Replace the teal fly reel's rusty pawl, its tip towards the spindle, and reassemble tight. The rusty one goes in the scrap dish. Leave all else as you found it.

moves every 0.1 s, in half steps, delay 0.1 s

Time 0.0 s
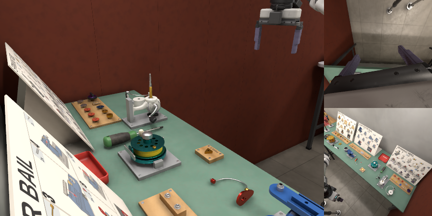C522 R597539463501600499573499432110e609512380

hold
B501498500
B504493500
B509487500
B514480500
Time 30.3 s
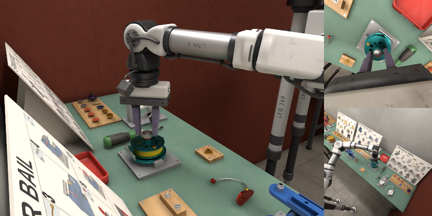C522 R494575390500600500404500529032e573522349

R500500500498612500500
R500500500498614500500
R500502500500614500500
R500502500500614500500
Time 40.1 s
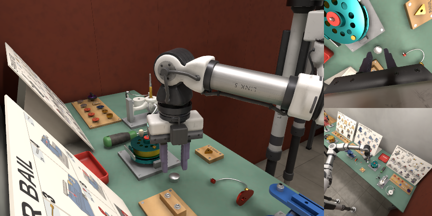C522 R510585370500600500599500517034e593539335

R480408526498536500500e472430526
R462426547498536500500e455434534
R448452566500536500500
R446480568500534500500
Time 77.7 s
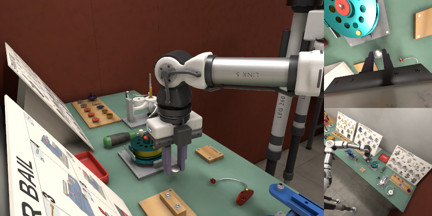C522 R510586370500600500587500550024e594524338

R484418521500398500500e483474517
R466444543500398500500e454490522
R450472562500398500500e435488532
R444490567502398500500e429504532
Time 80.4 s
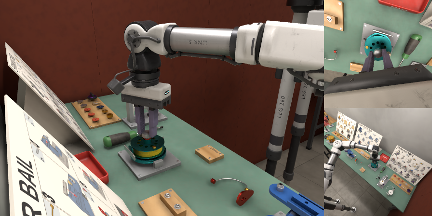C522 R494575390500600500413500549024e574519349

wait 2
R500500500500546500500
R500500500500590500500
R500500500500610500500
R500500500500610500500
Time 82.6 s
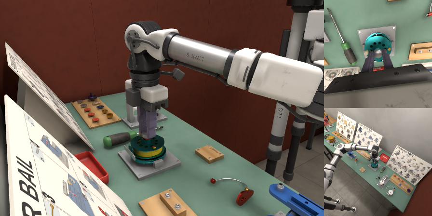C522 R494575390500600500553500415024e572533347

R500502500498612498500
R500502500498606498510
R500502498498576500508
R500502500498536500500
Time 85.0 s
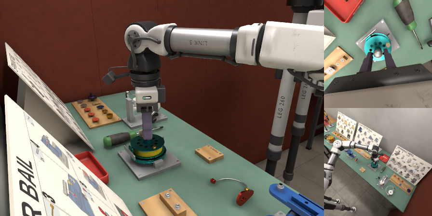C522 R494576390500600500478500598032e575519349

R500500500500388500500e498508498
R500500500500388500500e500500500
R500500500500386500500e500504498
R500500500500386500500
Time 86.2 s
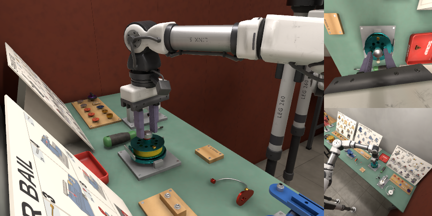C522 R494576390500600500429500430025e575516350

R500500500
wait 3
R500500500498544500500
R500500500498590500500e495528492
R500500500500612500500
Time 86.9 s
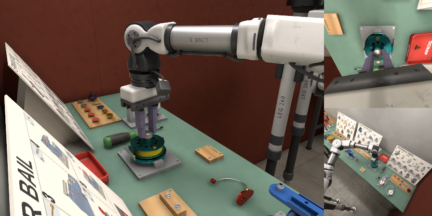C522 R494576390500600500422500438024e575517350

R500500500500614500500
R500500500500614500500
R500500500500614500500
R500500500500612500500
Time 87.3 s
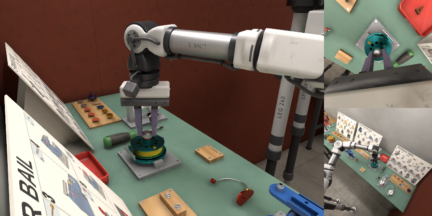C522 R494576390500600500401500515024e574523348

R500500500498612500500
R500502500498614500500
R500502500500614500500
R500502500500614500500
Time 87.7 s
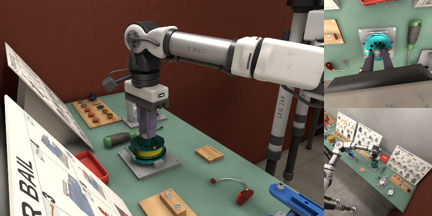C522 R494576390500600500443500582024e573527348

R500502500500614500500e496524496
R500502500500614500500
R500502500498612500500
R500502500498612500500
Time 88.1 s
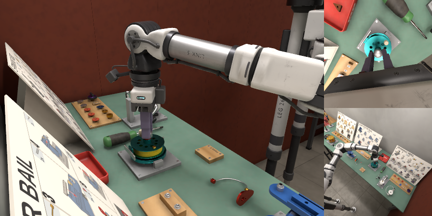C522 R494576390500600500522500598024e572531347

R500502500498614500500e500502500
R500502500498614500500e504488500
R500502500498614500500
R500502500498614500500
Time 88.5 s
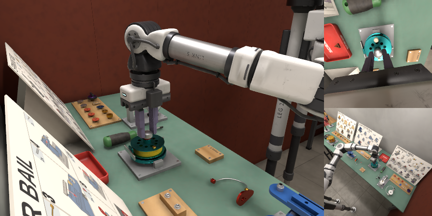C522 R494576390500600500586500551024e572532347

R500502500500614500500
R500502500500614500500e500500500
R500502500498614500500e504488500
R500502500498614500500
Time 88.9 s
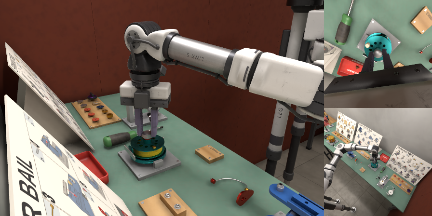C522 R494576390500600500596500472024e572533347

R502502500498614500500
R502502500498614498500
R502502500498612498500
R502502500498612498500
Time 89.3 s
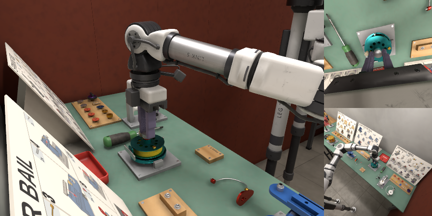C522 R494576390500600500545500411024e572533347

R502502500498608500510
R502502500498578500508
R502500500500536498500
R502500500500474498500
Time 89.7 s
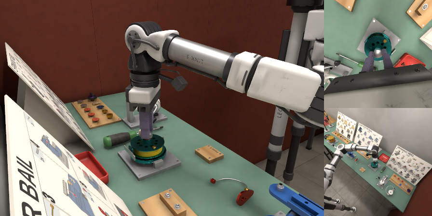C522 R494576390499600500472500404025e571536347

R500500500500420500500e506468503
R498500500500392500500e510456503
R500498500500386500500
R500500500502386500500
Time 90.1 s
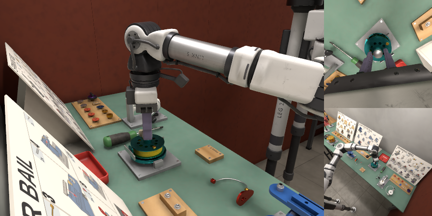C522 R494576390500600500518500402032e572531347

R500500500502386500500
R500500500500386500500
R500498500500386500500
R500500500500386500500e504488502
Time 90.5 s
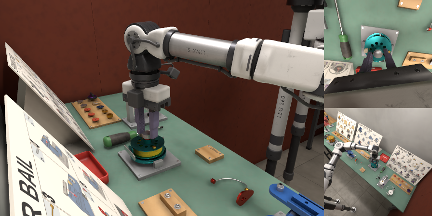C522 R494576390500600500584500446032e573526348

R500500498502386502500
R500500500502388502500
R500498500500388500500
R500500502502386500500
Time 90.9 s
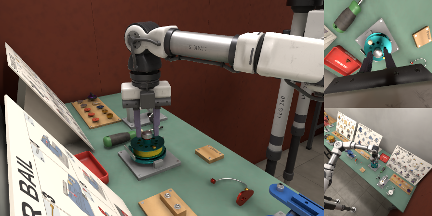C522 R494576390500600500597500525032e574523348

R500500500502386500500
R500500498502386500500e504488502
R500500500500388500500
R498500500500388500500e498508498
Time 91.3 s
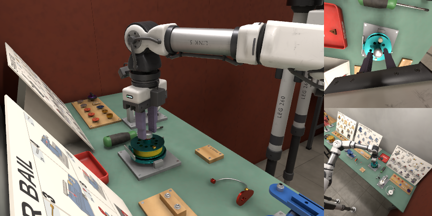C522 R494576390500600500548500588032e575519349

R500498502500386500500
R500500500502386500500e500504498
R500500500500386500500e500510496
R500500500500386500500
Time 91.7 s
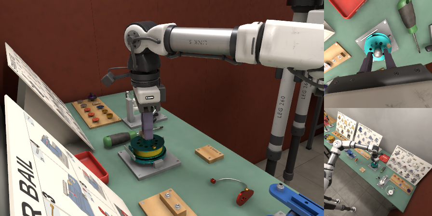C522 R494576390500600500468500595032e575519349

R500502500500386500500e502492502
R500500500500388502500e500504498
R500500500500388502500
R500500500502386500500e498504500
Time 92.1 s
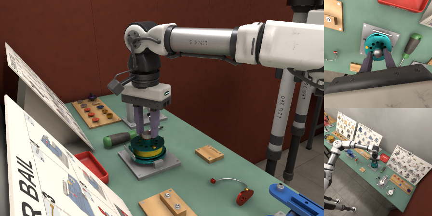C522 R494576390500600500409500542032e574519349

R500498500502386500500e498506498
R500502500502386500500
R500500500500392500484
R500500500500422500500
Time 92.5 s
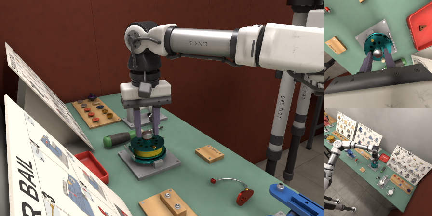C522 R494576390500600500408500462032e575519349

R500500500500458500500
R500500500500482500500
hold
hold
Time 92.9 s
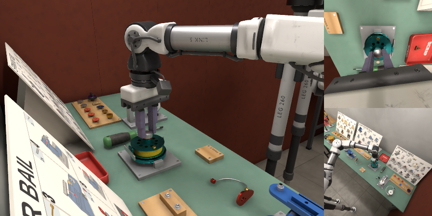C522 R494576390500600500429500429024e575516350

hold
hold
R500500500500546500500
R500500500500592500500
R500500498500612500500e495534490
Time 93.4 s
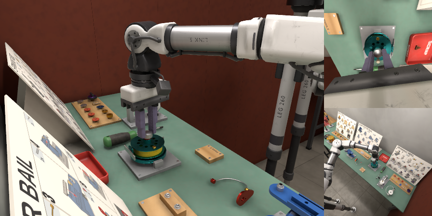C522 R494576390500600500422500438024e575517350

R500500498500612500500
R500500498498614500500
R500502498498614500500
R500502500498614500500
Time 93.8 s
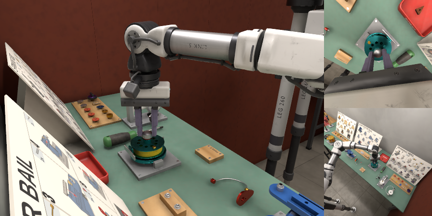C522 R494576390500600500401500515024e574523348

R500502500498612500500
R500502498500612500500
R500502498500614500500
R500502498498614500500e492526497
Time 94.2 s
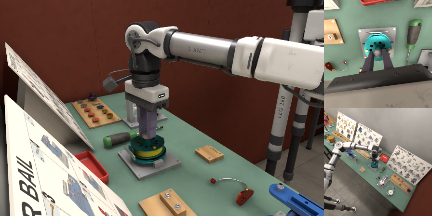C522 R494576390500600500443500582024e573527347

R500502500498614500500
R500502500498614500500
R500502500498614500500
R500502500498614500500
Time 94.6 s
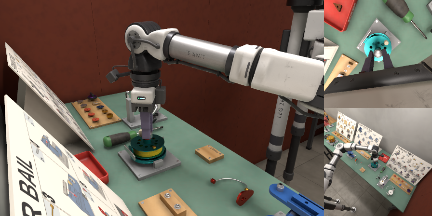C522 R494576390500600500521500598024e572531347

R500502500498614498500
R500502500498612498500e500492502
R500502500500612500500
R500502500500614500500
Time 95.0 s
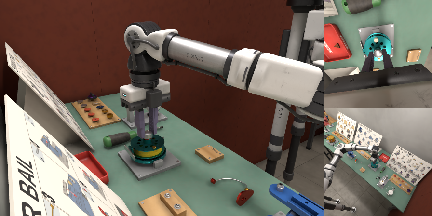C522 R494576390500600500591500542024e572532347

R500502500498614500500
R500502500498614500500e496504502
R500502500500614500500e504486500
R500502500500614500500
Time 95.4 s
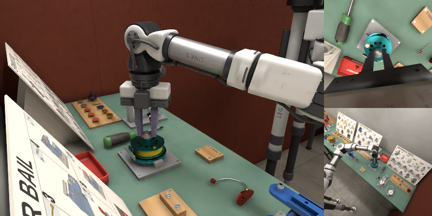C522 R494576390500600500593500462024e572533347

R502502500498614500500
R502502500498614500500
R502502500498614498500
R502502500498614498500
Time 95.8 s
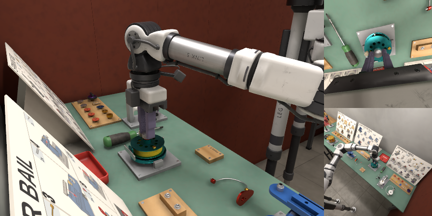C522 R494576390499600500545501411024e572534347

R502502500498608498510
R502502500498578500508
hold
R502502498500472500500
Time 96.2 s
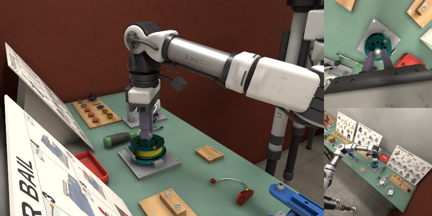C522 R494576390500600500474500403024e571536347

R500500500500420500500
R500498500500392500500e508456505
R500498500502386500500
R500498500502386500500
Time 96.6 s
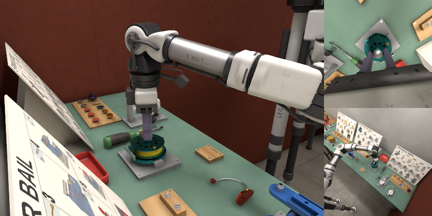C522 R494576390500600499528499404032e572530347

R500500500502386500500
R498500500500386500500
R500500500502386500500
R500500500502388500500
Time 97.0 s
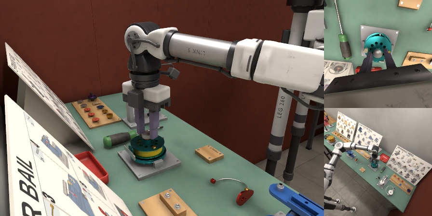C522 R494576390500600500584500446032e573527348

R500500500502388500500e502488502
R500498500500386500500
R500500500500386500500
R500500500500386502500
